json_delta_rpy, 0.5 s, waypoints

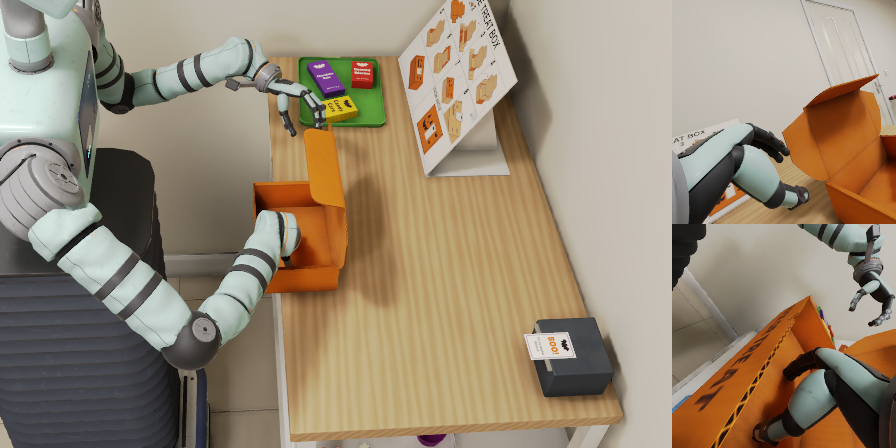R 425 -36 874, 25 -1 -97, 8 100 1, 67, tips 12 -1 104, 14 79 104, 3 79 105. L 462 190 1010, 28 -64 -72, -84 21 -51, 44, tips 13 -11 105, 18 -67 106, 3 -68 105. Base. Camera 330 -1157 2190, 11 67 -73, 99 -9 6

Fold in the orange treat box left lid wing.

{"right": {"position": {"x": 0.5, "y": -2.0, "z": -10.1}, "rotation": {"roll": -0.8, "pitch": 0.3, "yaw": 0.2}, "grip": 0.81, "thumb": {"thumb_x": 1.0, "thumb_y": 1.1, "thumb_z": 0.3}, "index": {"index_x": 3.0, "index_y": 0.6, "index_z": 0.5}, "middle": {"middle_x": 0.0, "middle_y": 0.1, "middle_z": 0.0}}, "left": {"position": {"x": 64.8, "y": 13.9, "z": -21.5}, "rotation": {"roll": -20.5, "pitch": 29.0, "yaw": 10.1}, "grip": 0.53, "thumb": {"thumb_x": -0.1, "thumb_y": 0.5, "thumb_z": 0.0}, "index": {"index_x": 0.0, "index_y": -0.2, "index_z": 0.0}, "middle": {"middle_x": 0.2, "middle_y": -0.3, "middle_z": 0.0}}, "base": {"forward": 0.0, "left": -0.1, "turn_left": 0.0}}
